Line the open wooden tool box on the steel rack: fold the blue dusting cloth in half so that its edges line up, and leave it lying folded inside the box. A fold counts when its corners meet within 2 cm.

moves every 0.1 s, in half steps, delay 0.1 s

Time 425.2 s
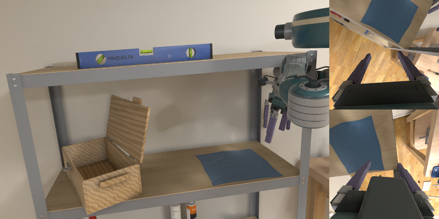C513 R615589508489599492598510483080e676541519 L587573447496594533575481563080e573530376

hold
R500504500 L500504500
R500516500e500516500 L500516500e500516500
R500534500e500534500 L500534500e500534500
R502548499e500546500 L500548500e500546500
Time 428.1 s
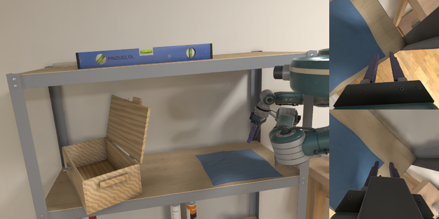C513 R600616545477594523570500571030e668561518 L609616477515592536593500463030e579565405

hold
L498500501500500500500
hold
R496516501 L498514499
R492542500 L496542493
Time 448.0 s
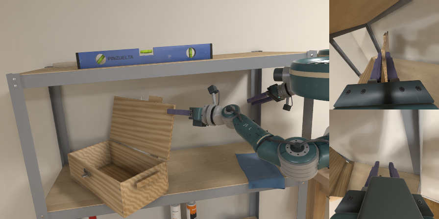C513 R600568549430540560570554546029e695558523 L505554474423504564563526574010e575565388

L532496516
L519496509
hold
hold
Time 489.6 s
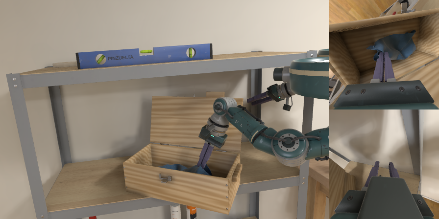C513 R600568549430540560570554546029e695558523 L528601457468593520421462548002e578565404

L491470505509502516500
L482442511519502530500
L479430514522502535500
L475432515522502535500
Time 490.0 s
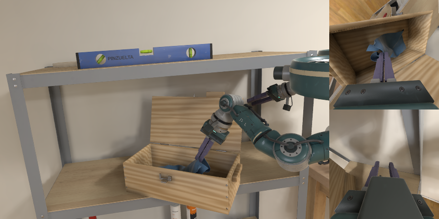C513 R600568549430540560570554546029e695558523 L525594459456585528428448545002e578567400

L474432518523502537500
L472434518522502535500e503518482
L470436519522504535500
L468440519522504533500
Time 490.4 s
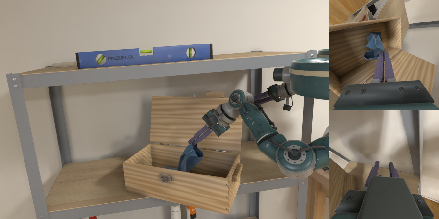C513 R600568549430540560570554546029e695558523 L520580462437566541445425536002e578570396

L468442519522502533500
L471444521521502531500
L472448518521502529500
L473452516518502528500
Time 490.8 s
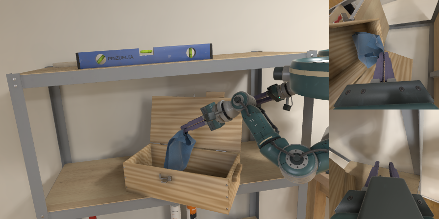C513 R600568549430540560570554546029e695558523 L513568466425543551465410524002e578572394

L475460515515502525500
L475464515515502523500
L479466512514500521500
L484468511514500519500
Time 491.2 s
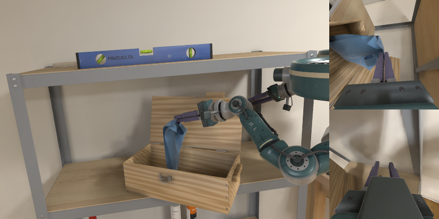C513 R600568549430540560570554546029e695558523 L508559470420523555481403514002e579573394

L490468507511500516500
L493470504508500512500
L496470501507500510500
L498472501507500509500
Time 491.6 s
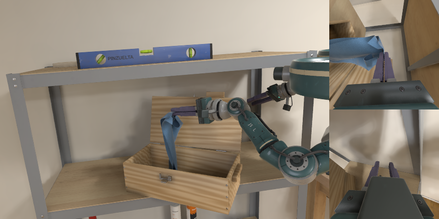C513 R600568549430540560570554546029e695558523 L506553471418511557491401507002e579573395

hold
L500494500503500503500
hold
L500500500500500500500
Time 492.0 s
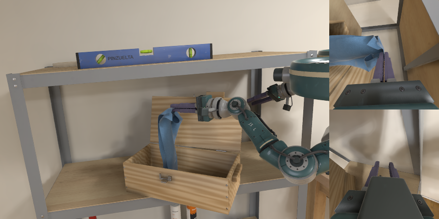C513 R600568549430540560570554546029e695558523 L506550471418506557495400504002e579573395

hold
hold
hold
hold
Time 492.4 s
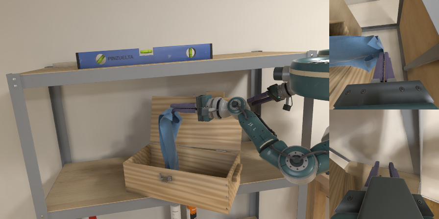C513 R600568549430540560570554546029e695558523 L506550471418507557495400504002e579573395

hold
hold
hold
hold
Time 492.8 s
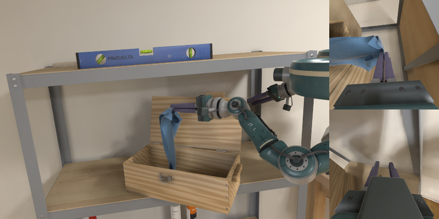C513 R600568549430540560570554546029e695558523 L506550471418507557495400504002e579573395

hold
hold
hold
hold
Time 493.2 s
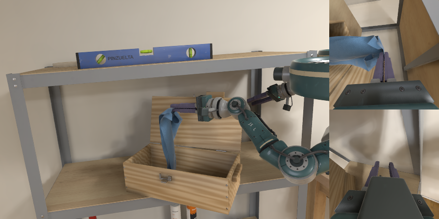C513 R600568549430540560570554546029e695558523 L506550471418507557495400504002e579573395

hold
hold
hold
hold
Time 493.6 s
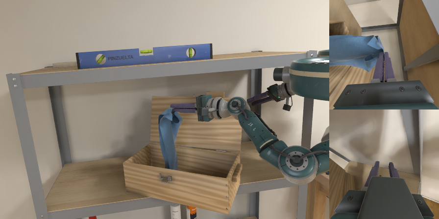C513 R600568549430540560570554546029e695558523 L506550471418507557495400504002e579573395

hold
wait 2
L464500519
L431502534
L431502534500500500500
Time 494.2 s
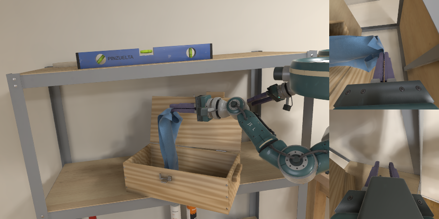C513 R601568549430540560570554546029e695558523 L503550472418507557494400504002e579572397

L449506525
L458506522499500498500
L460506522
L474518511497500497500
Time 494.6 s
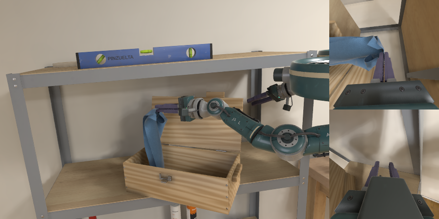C513 R600568549430540560570554546029e695558523 L491551478418507557494400504002e578561407

L494538502494500493500
L516562491490500486500
L536576481485500475500
L552584471475498463500
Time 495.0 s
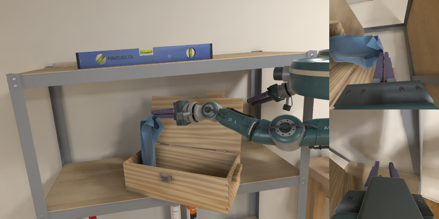C513 R600568549430540560570554546029e695558523 L489558479419514556489401508002e579559409

L563584466469496455500
L568582460467498449500
L568580460467500449500
L568578460467498449500
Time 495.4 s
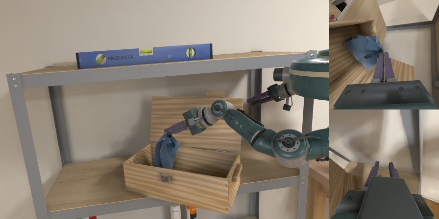C513 R600568549430540560570554546029e695558523 L501576472427548549460412526002e578565402

L568580460467496449500
L568580460467496449500
L568580460469496448500
L551554473477496463500
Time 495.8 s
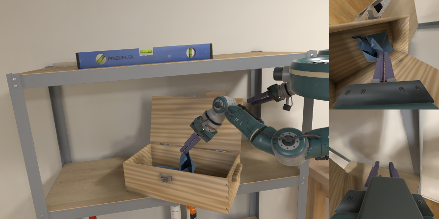C513 R600568549430540560570554546029e695558523 L515592464449579532433439543001e577564403

L523524487
hold
L500500500499500498500
hold
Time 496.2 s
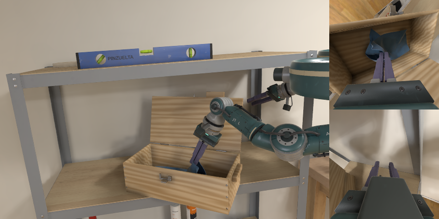C513 R600568549430540560570554546029e695558523 L522599460462590523424456547001e578563405

hold
hold
hold
L517518493496498495500
L534534486492498488500
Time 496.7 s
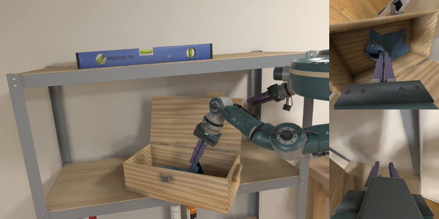C513 R600568549430540560570554546029e695558523 L522599460463590523424456547001e578562406

L541542484491498484500
L540540487491498484500
L538538487491498484500
L536538488491498484500
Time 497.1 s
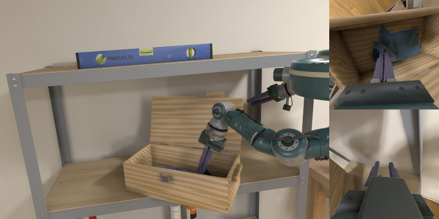C513 R600568549430540560570554546029e695558523 L529607457471594517419466548001e579566405

L532536489489498484500
L530534489489498484500
L526530491492498486500
L523528492492500486500
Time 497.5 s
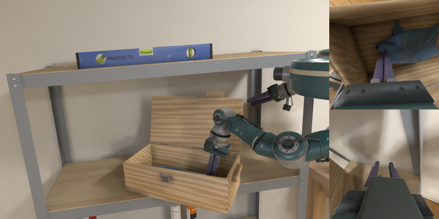C513 R600568549430540560570554546029e695558523 L536614455481598510415479549001e580568406

L521524492492500486500
L519520493494500487500
L513512494
hold
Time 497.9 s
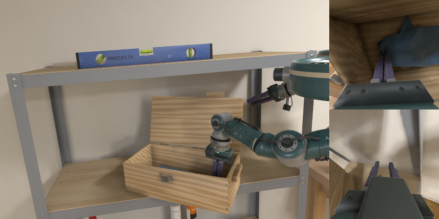C513 R600568549430540560570554546029e695558523 L540620453491599505414490549001e581568408

hold
hold
L500500500498500501514
hold
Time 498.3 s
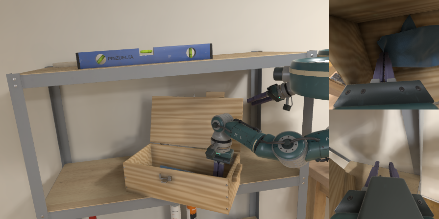C513 R600568549430540560570554546029e695558523 L541620453492600505413491549001e581569408

hold
hold
hold
hold
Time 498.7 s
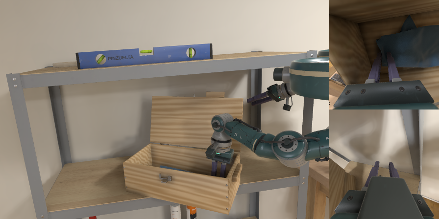C513 R600568549430540560570554546029e695558523 L541620453492600504414491549015e581568408

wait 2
L500496500
L503482495
L502464491
L483454490503498503500
L459452495507496510500
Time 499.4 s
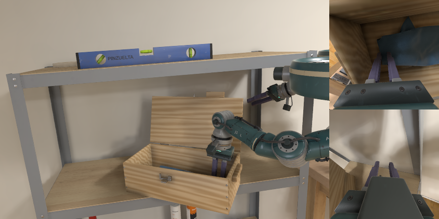C513 R600568549430540560570554546029e695558523 L541617452491600504414491549015e580568407

L436464495509496518500
L420476497511494524500
L413484500513494525500
L419486500513494523500
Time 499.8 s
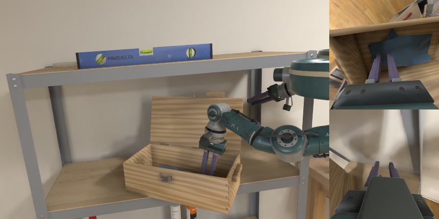C513 R600568549430540560570554546029e695558523 L529609451480597510414478546015e578563406

L450490499509496516500
hold
hold
L502496499499500498515
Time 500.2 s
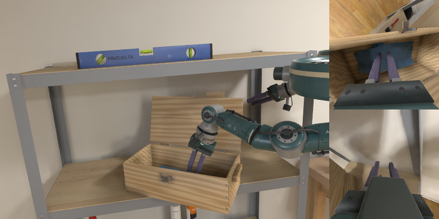C513 R600568549430540560570554546029e695558523 L519607451469594516416466541015e578561405

L527470499503500489500
L553442498509500479529
L569430495509502473500
L577434495510504468523
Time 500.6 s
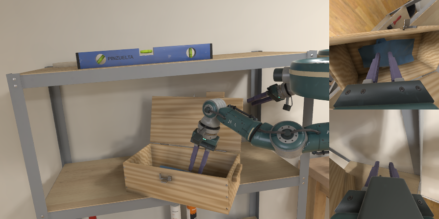C513 R600568549430540560570554546029e695558523 L524601451476595518413470540027e577560404

L584450495512504468500
L590470494512504468500e494510473
L593490491510506468500e494518464
L589504490508506471500e497524461
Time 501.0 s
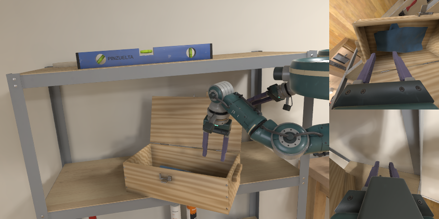C513 R600568549430540560570554546029e695558523 L540590450497596526410486541050e576560399

L570520497506506476500e503526466
L549534505505504482500e503522474
L529544513e503520482
L516548514e503514487
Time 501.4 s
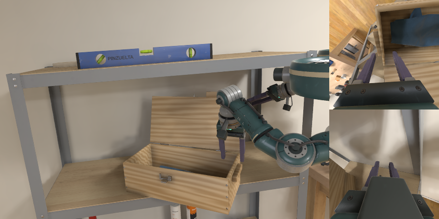C513 R600568549430540560570554546029e695558523 L555593449513594531410498544050e575565392

L508548514e504512491
L506544513e505514495
L505528509e503510497
hold
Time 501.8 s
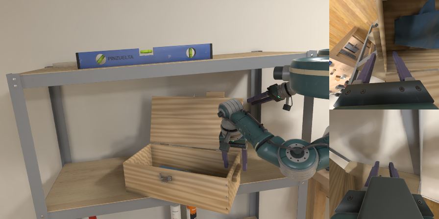C513 R600568549430540560570554546029e695558523 L557603452515594531410500544050e576568390

hold
L500498500500500500460
L500500500500500500460
L500500500500500500460
hold
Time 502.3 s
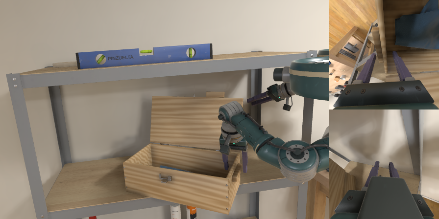C513 R600568549430540560570554546029e695558523 L557604453515594531410500544050e576568390

hold
L500500500500500500460
L498500501500500500466
hold
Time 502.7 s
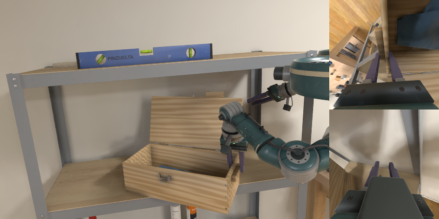C513 R601568549430540560570554546029e695558523 L558604452515594531410500544025e576568390

hold
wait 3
L508500506501498502500
L522500511
L537500514501496502500
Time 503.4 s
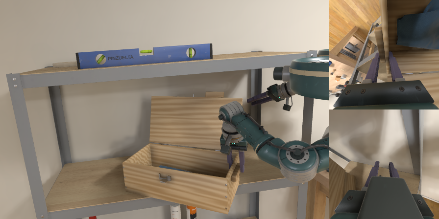C513 R600568549430540560570554546029e695558523 L559604453515594531410500544025e576569390

L546500514501498502500
L552500516501500502500e502504491
L557502517501500502500
L559502519502500499500
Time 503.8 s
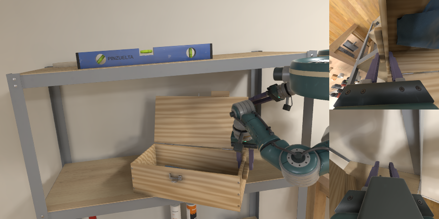C513 R600568549430540560570554546029e695558523 L568604456513594531408500539025e577571389

L561502518502500499500
L564502520
L564502520500502500500e503504512
L564502520500500500500e499496511
